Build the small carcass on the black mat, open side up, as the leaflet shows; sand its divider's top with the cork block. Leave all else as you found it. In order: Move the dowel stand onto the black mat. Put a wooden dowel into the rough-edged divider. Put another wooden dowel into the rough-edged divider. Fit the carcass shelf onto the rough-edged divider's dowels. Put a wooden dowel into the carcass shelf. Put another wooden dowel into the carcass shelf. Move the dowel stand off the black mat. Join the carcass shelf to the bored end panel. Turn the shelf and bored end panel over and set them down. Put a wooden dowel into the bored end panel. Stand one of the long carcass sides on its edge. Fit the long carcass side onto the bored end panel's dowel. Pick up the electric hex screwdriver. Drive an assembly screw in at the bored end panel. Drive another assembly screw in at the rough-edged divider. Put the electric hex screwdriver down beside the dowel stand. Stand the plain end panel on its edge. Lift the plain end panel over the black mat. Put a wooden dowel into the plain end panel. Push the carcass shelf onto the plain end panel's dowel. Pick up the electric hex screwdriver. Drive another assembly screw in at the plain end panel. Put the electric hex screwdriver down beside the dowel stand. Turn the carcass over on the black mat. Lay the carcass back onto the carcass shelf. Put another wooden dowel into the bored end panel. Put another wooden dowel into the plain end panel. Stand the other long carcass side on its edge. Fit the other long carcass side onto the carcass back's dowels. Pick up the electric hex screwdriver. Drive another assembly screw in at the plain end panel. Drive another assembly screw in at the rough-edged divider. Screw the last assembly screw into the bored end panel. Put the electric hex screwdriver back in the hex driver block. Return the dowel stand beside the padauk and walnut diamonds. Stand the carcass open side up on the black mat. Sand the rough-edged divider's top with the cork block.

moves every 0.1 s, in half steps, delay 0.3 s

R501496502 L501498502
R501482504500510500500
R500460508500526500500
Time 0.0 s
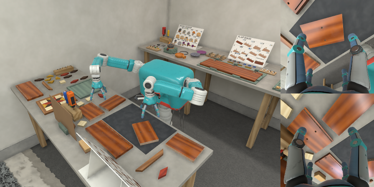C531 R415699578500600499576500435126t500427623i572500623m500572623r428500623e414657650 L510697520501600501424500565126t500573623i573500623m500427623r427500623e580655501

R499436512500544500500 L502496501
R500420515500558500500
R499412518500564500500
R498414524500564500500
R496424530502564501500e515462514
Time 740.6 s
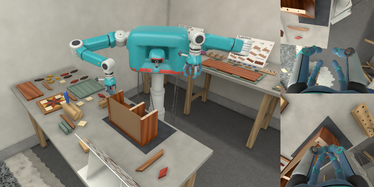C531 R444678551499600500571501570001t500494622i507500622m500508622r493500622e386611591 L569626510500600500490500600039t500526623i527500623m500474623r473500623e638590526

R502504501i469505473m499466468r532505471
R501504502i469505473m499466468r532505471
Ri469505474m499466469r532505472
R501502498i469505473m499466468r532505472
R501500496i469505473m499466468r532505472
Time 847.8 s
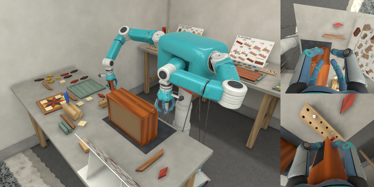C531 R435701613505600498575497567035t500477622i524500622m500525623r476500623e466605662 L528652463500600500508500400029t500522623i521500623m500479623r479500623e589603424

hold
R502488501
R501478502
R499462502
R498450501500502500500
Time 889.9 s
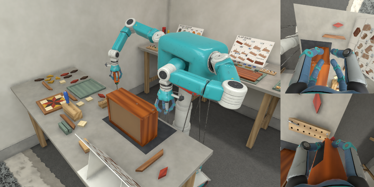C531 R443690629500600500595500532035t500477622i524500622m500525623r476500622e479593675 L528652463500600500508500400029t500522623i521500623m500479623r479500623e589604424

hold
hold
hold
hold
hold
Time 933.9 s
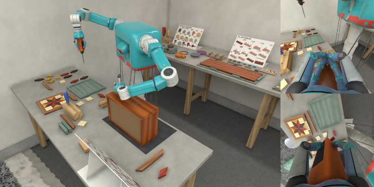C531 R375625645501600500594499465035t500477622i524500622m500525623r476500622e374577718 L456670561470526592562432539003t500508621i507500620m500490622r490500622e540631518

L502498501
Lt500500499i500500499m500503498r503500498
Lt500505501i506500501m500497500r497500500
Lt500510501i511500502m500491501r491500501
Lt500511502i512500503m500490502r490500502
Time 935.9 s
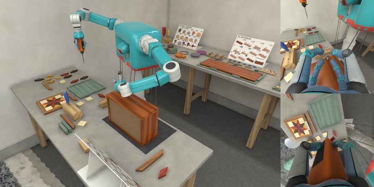C531 R375625645501600500594499465035t500477622i524500622m500525623r476500622e374577718 L459659549469537587556433549029t500521623i521500623m500479623r479500623e543616516

L497480470445478465500
L497480470445478465500
L497482470447478466500
L498484468447478466500
L498484468445478465500
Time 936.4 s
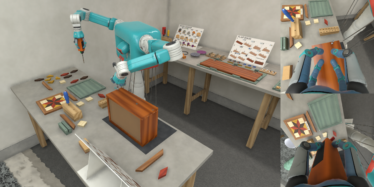C531 R375625645501600500594499465035t500477622i524500622m500525623r476500622e374577718 L458654540475583550523455586030t500522623i522500623m500478623r479500623e541589517

L497484472450478470500
L496486476460482477500
L497490487475490483500
L501496496489496493500
hold
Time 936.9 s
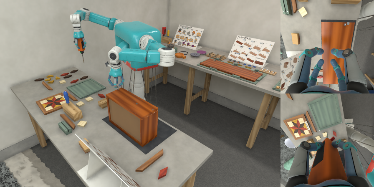C531 R375626645501600500594499465035t500477622i524500622m500525623r476500622e374577718 L457651531497600505498495600030t500522623i522500623m500478623r478500623e530600512

L504498501
hold
B494500500
B481500500
B466500501
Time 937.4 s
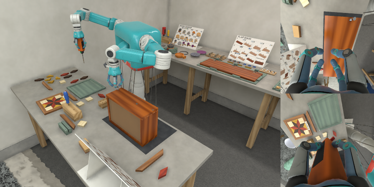C531 R375625645501600500594499465035t500477622i524500622m500525623r476500622e374577718 L457651530500600500496500600030t500522623i522500623m500478623r478500623e527601511

B456499505
B451499506
B453499505
B462499505
B476498505
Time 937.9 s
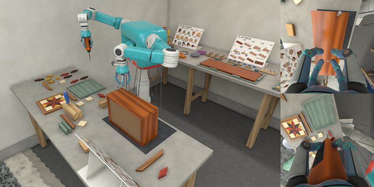C531 R393625655500600500593500464035t500477622i524500622m500525623r476500622e392577727 L474651539500600500497500600030t500522623i522500623m500478623r478500623e543601519

B491498507
B504498515
B515499529
L497500497 B524499545
R501496496 L502498499 B531500558
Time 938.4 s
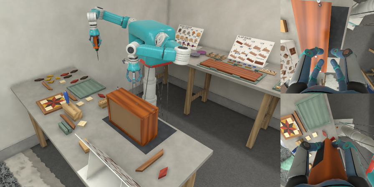C531 R402625656500600500594500466035t500477622i524500622m500525623r476500622e399577728 L486651543500600500495500600030t500522623i522500623m500478623r478500623e555601524

L504498499 B535502565
B536504566
B535505561
L502498501500498500500 B531507545
B524509524
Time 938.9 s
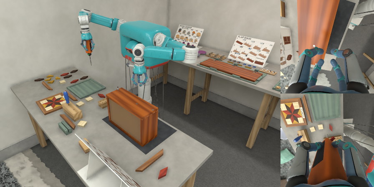C531 R392625623501600500599499488035t500477622i524500622m500525623r476500622e374577693 L499651532500600500472500596030t500522623i522500623m500478623r478500623e572601530

L501496502500500500500 B516511506
R502494509 L499496504 B507512491
B501512497
B499512522
R506494500 L508496502 B500511545
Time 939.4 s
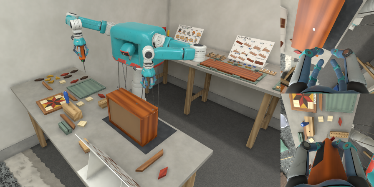C531 R388626602501600501600499501035t500477622i524500622m500525623r476500622e361577670 L506651525500600501460500591030t500522623i522500623m500478623r478500623e578601533

B500512558
B501513559
L499498502 B501515552
B501518532
B501519513
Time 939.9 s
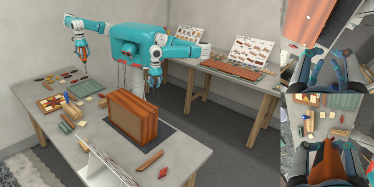C531 R396626588501600500599499517035t500477622i524500622m500525623r476500622e359578651 L524651530500600500446500584030t500522623i522500623m500478623r478500623e594601549

hold
L501496504
hold
hold
hold
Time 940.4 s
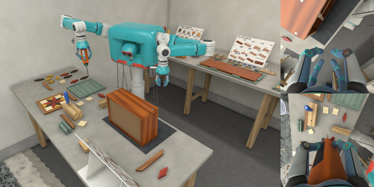C531 R399626584501600500598499522035t500477622i524500622m500525623r476500622e359577645 L530651533500600500442500581030t500522623i522500623m500478623r478500623e599601556

hold
R502494507
hold
hold
R530498489500488500500 B500500500
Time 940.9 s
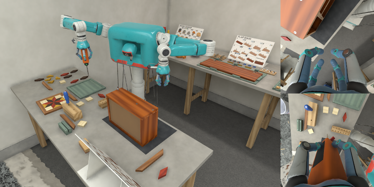C531 R399625584501600500597499522035t500477622i524500622m500525623r476500622e359577644 L531651534500600500441500581030t500522623i522500623m500478623r478500623e600601556

R563500479500474500500
R599500476500462500500
R610504467498456499500 L502498501
R611508461498452499500e570502423 L495500495
R613506461500452500500e579498428 L494498498
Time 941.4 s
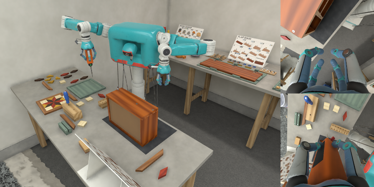C531 R413626581500600500592499540035t500477622i524500622m500525623r476500622e365578635 L533651535500600500441500580030t500522623i522500623m500478623r478500623e601601558

R620504467500452500500e588500430
R620502469498452499500 L506496508
R601502470498458499500 L507496504
R575502474498468499500 L504498501
R538500487498484499500
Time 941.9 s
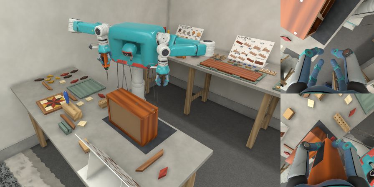C531 R443629570500600500565500576035t500477622i524500622m500525623r476500622e387579615 L531651534500600500441500581030t500522623i522500623m500478623r478500623e600601556

hold
R501494504
R499494502500500500500 L501496504
hold
hold
